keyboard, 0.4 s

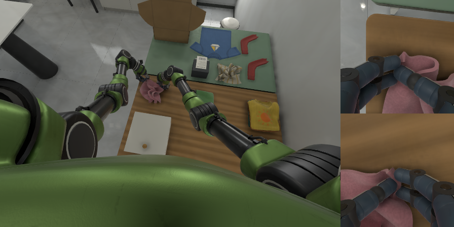R -49 854 537, -4 99 9, 93 7 -35, 0, tips 0 -9 145, 12 5 147, -12 4 146. L -198 854 599, 7 100 5, 98 -6 -16, 0, tips 0 5 142, 12 -5 145, -12 -6 144. Base. Camera 871, 0 93 36, 100 0 0

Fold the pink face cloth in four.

L> d1 r5 s1 i1 j2 z35 thumb 0 11 1 index 0 -3 1 middle 0 -3 0
